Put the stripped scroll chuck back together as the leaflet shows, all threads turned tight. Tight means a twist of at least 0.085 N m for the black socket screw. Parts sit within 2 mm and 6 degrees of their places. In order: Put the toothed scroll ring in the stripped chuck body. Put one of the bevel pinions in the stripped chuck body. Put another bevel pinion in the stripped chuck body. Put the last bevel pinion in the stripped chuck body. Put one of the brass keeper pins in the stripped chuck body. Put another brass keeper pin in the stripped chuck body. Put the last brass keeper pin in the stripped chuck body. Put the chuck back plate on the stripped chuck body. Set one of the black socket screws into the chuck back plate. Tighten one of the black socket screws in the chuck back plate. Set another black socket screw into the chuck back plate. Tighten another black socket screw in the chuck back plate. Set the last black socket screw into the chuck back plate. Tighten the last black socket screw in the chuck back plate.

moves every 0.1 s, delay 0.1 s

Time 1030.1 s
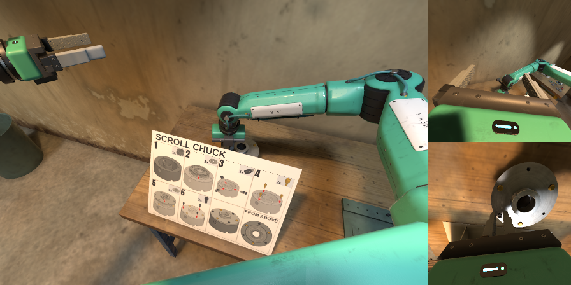C550 R513654369501600500600499509017e596568341 L441544354580506559560486421110e351591258

R501499499500441501500e499494501
R501499499500441501500
R501499499500441500500
R501499499500441500500
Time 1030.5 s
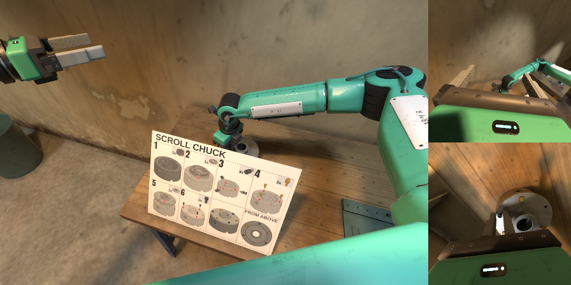C550 R512654369500600500557500582017e596566341 L441545354580506559560486421110e351591258

R501499499500441501500e498497501
R501500499500441501500
R501499499500441500500
R500499499500441500500e495497502
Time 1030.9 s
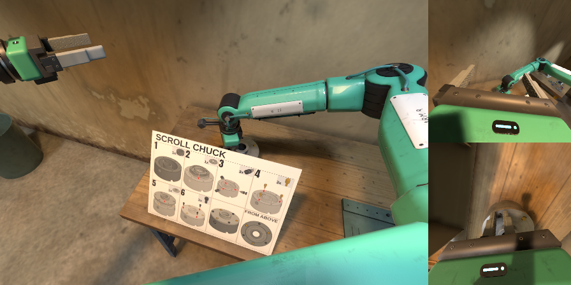C550 R513654369500600500474500597017e596565341 L441545354580506559560486421110e351591258

R500499500500441501500
R501499500500441501500
R502499499500441500500e498497501
R501499498500441500500
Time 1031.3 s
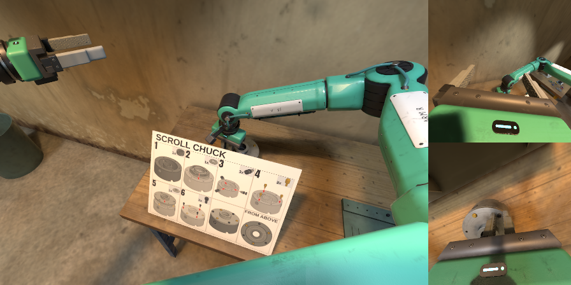C550 R513654369500600500415500552017e595564342 L441545354580506559560486421110e351591258

R500499499500441500500
R501499499500442500500e495496502
R501499499500442500500
R501499499500441500500
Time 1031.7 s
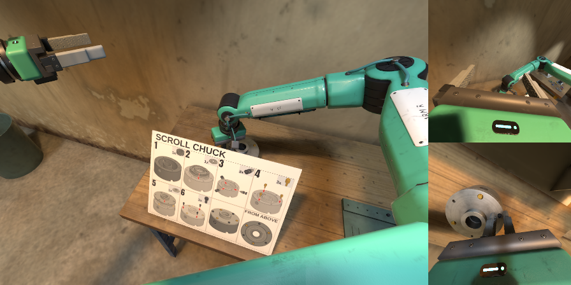C550 R513654369500600500405500469017e594562342 L441545354580506559560486421110e351591258

R501499499500445500500
R501499499500465500500
R501499499500487500500
hold
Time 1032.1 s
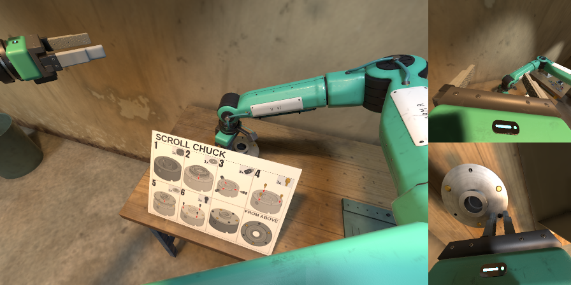C550 R513654369500600500451500413017e594561342 L441544354580506559560486421110e351591258

R500500499500500500500
hold
R501499499500501500483
R501499500500508500500
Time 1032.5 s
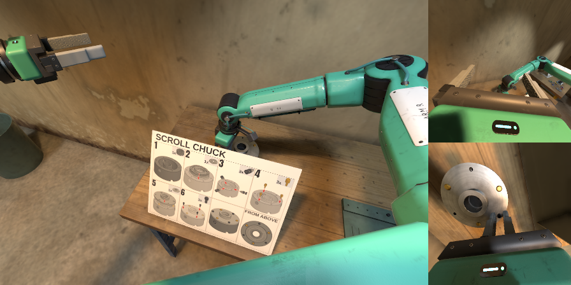C550 R513654369500600500451500413017e594561342 L441544354580506559560486421110e351591258

R501499500500518500500
R500499499500535500500e497500501
R500499499500550500500
R501499500501557500500
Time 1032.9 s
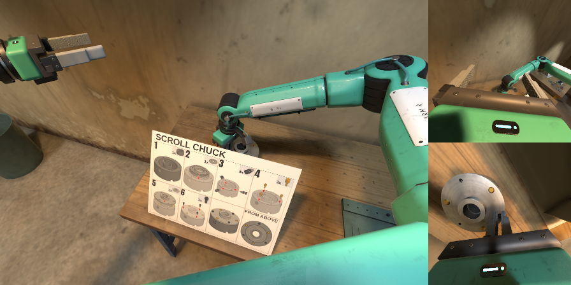C550 R513654369500600500429500429008e594561342 L441545354580506559560486421110e351591258

R501499500501559500500
R501499500500559500500
R501499500500559500500e500501500
R501499500500559500500
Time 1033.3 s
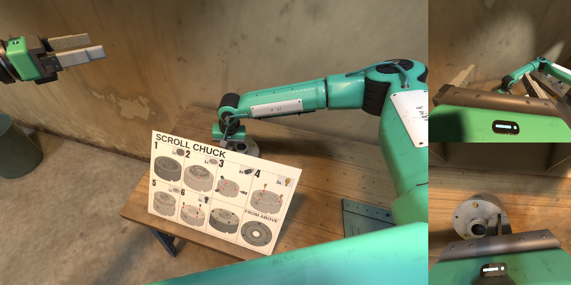C550 R513654369500600500402500518008e595563342 L441545354580506559560486421110e351591258

R501499500501559499500
R501499500501559499500
R501499500500559499500
R501499499500559500500e499503500
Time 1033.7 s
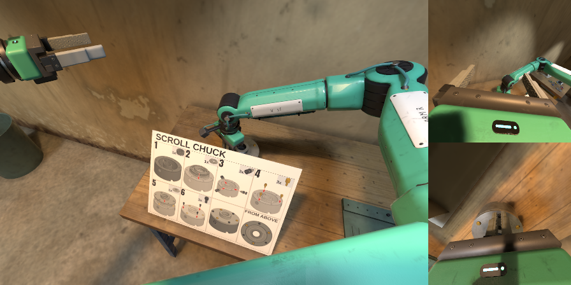C550 R513654369500600500450500587008e595564342 L441544354580506559560486421110e351591258

R501499499501559500500
R501499499501559500500
R501499499500559499500
R501499499500559499500e499504500
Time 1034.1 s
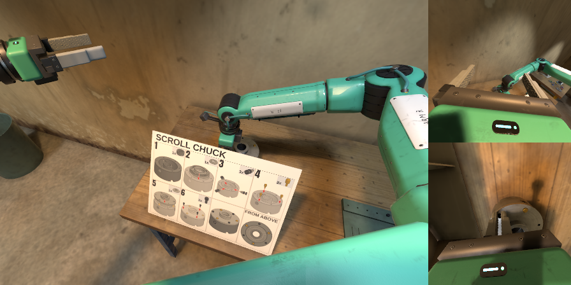C550 R513654369500600500524500597008e596566341 L441545354580506559560486421110e351591258

R501499499500559500500
R501499499500559500500
R501498499500558499500e499504500
R501498499500559499500
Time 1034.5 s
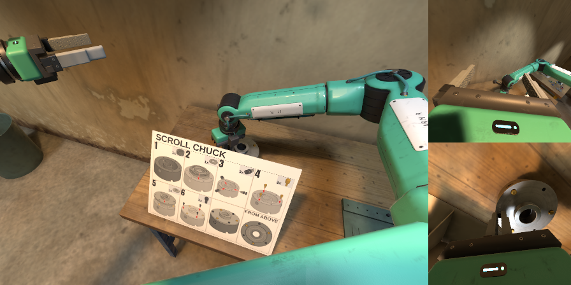C550 R513654369500600500594500535008e596568341 L441545354580506559560486421110e351591258

R501498499500559499500
R501498499501559500500
R501498499501559500500e499503500
R501498499500559500500
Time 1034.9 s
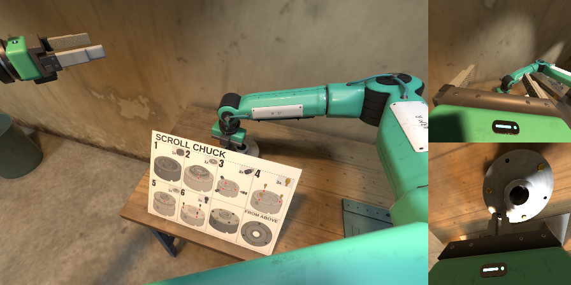C550 R513654369500600500587500451008e597570340 L441544354580506559560486421110e351591258

R500498499500559500500
R500498499500559500500
R500498499500555500500e498504500
R500498499500535500500
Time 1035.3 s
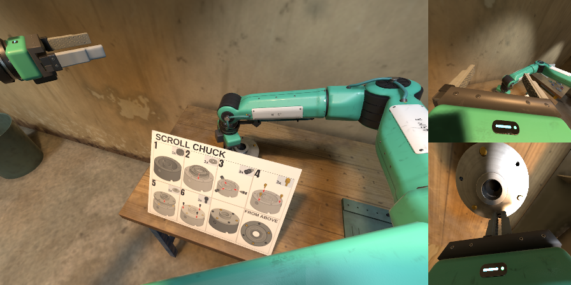C550 R513654369500600500519500402008e598572340 L441544354580507559560486421110e351591258

R500498499500513500500
hold
hold
R500498499500492500510
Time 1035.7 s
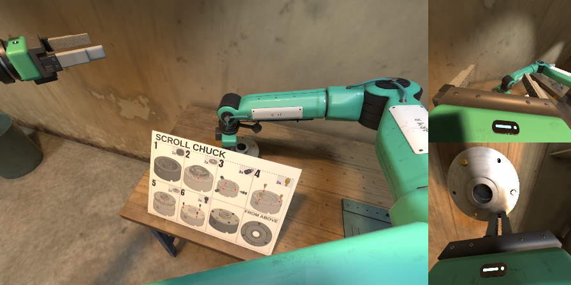C550 R513654369500600500498500400008e597572340 L441545354580507559560486421110e351591258

R500498499500482500509
R501498499500465500500
R501500499500450500500
R501500499500443501500
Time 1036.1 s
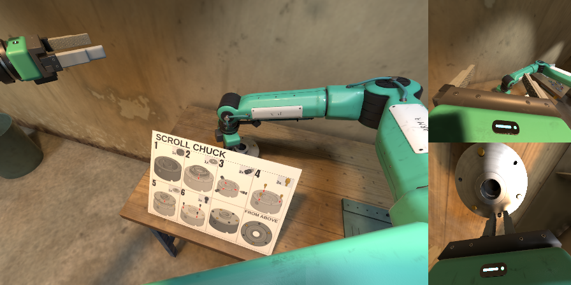C550 R513654369500600500526500403017e597572340 L441545354580506559560486421110e351591258

R501500499500441501500e497494502
R501499499500441500500
R501499499500441500500
R501499499500441500500
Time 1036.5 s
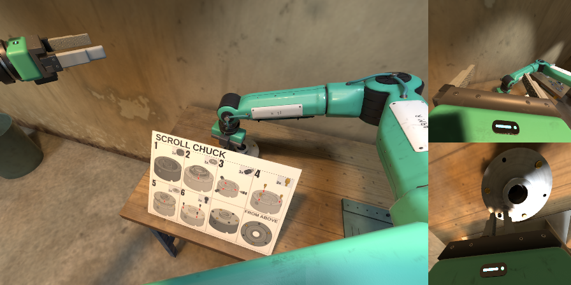C550 R513654369500600500590500456017e597569340 L441545354580506559560486421110e351591258

R501500499500441501500e497494502
R500500499500441501500
R500499499500441500500
R500499499500441500500
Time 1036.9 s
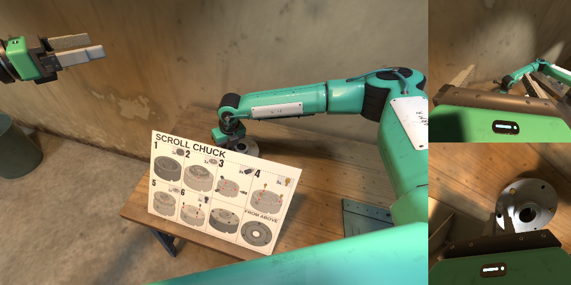C550 R513654369500600500587500550017e596567341 L441545354580506559560486421110e351591258

R501499499500441501500
R501499499500441501500e498496501
R501499499500441500500
R501499499500441500500
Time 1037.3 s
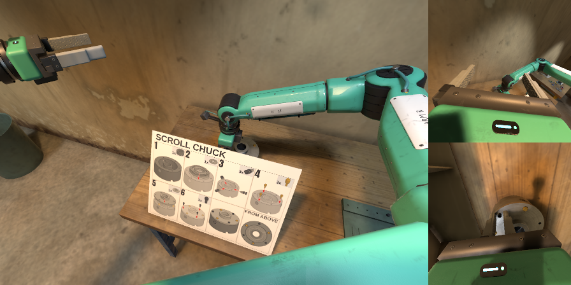C550 R513654369500600500528500596017e596566341 L441545354580506559560486421110e351591258

R501500499500441500500e496495502
R501499500500441501500
R500499500500441501500
R501499499500442500500
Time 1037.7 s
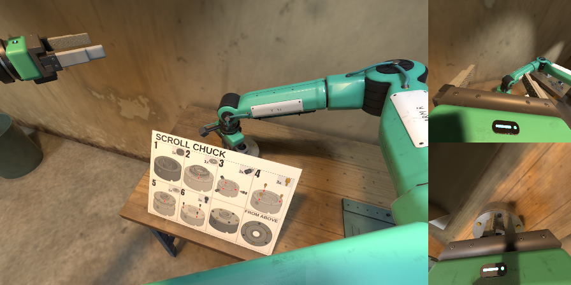C550 R513654369500600500445500583017e595563342 L441544354580506559560486421110e351591258

R501499498500442500500
R501499499500441500500e495496502
R501499499500441500500
R500499499500441500500
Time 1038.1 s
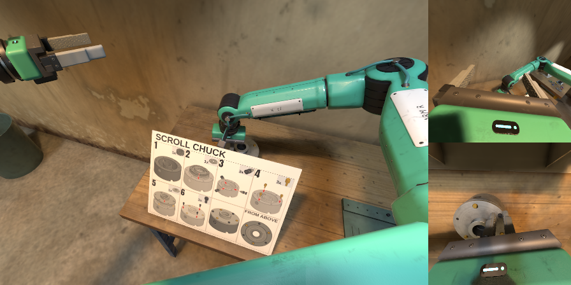C550 R513654369500600500400500501017e595562342 L441544354580506559560486421110e351591258

R501500499500441500500
R501500499500441500500
R501499499500445500500e497498501
R500499499500465500500
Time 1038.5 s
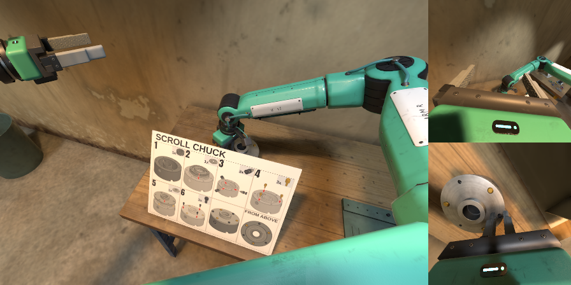C550 R513654369500600500434500425017e594562342 L441545354580506559560486421110e351591258

R500499500500487500500
R501500499
hold
hold
hold
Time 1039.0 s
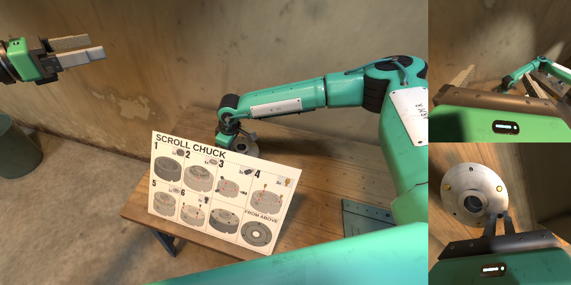C550 R513655369500600500451500413017e594561342 L441545354580506559560486421110e351591258

R501499499
R502499499
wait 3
R501499499500507500483
R501499499500518500500
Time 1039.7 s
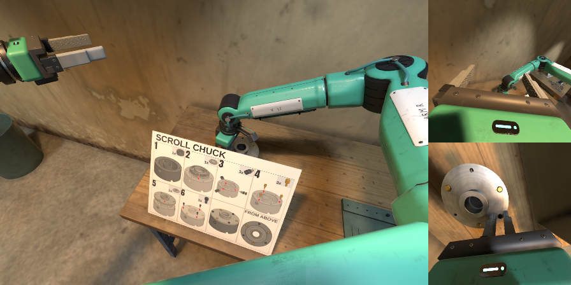C550 R513655369500600500451500413017e594561342 L441545354580506559560486421110e351591258

R501499499500535500500
R501499500500550500500e500501500
R501499500500557500500
R501499500500559500500
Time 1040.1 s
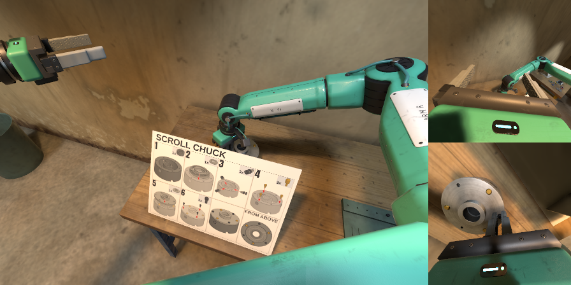C550 R513655369500600500423500436009e595562342 L441545354580506559560486421110e351591258

R502499501500560499500
R502499501501559499500e500501500
R502499501501559499500
R503499501501559499500
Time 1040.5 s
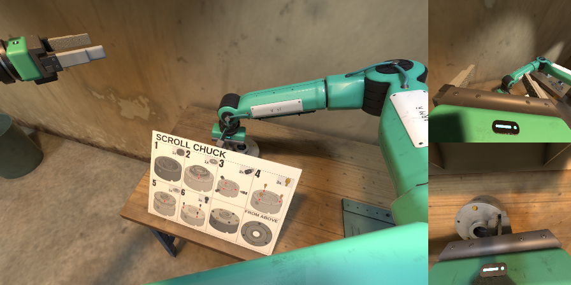C550 R513654369500600499402500518009e595563342 L441545354580506559560486421110e351591258

R503499501500559500500
R503499500500559499500e499504500
R504499500501560499500
R504499500501560499500
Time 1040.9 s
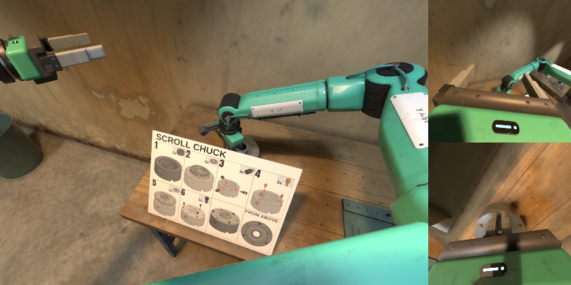C550 R513654369499600499450500586009e596565342 L441545354580506559560486421110e351591258

R504499499500559499500e499504500
R504499499500559499500e499503500
R504499499500559499500e499503500
R504499498500559499500e499504500
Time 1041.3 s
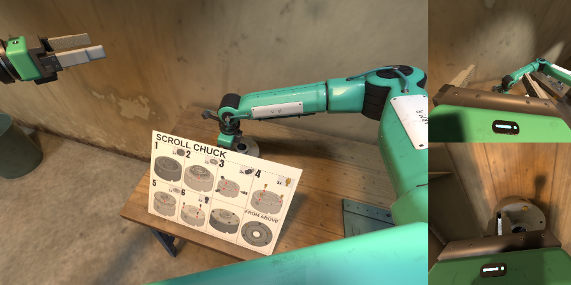C550 R513654369499600500544500590009e597566341 L441545354580506559560486421110e351591258

R504499498499559499500e499504500
R503499498499559499500
R503499498499559499500
R503498498500559499500
